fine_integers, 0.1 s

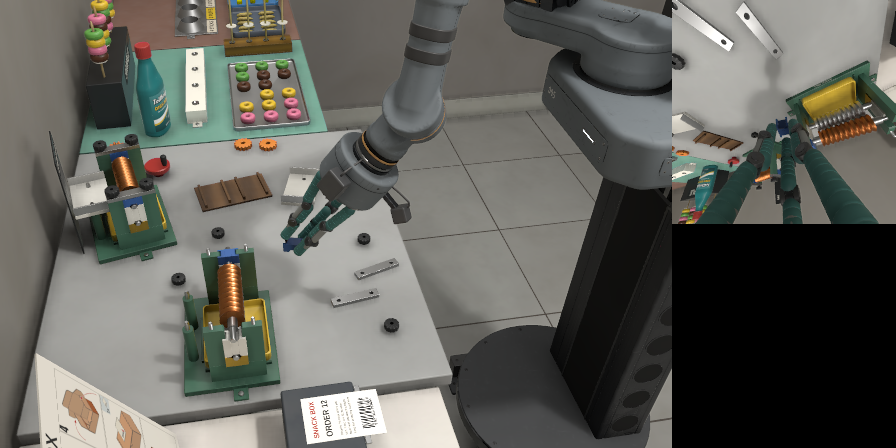R 580 60 125, 53 -18 -83, -13 95 -28, 22. Base. Camera 648 866 821, -12 -76 -64, -99 16 0
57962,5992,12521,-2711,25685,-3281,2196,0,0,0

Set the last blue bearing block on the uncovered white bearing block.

61043,10879,14321,-3912,25368,-2947,2003,1,3,0
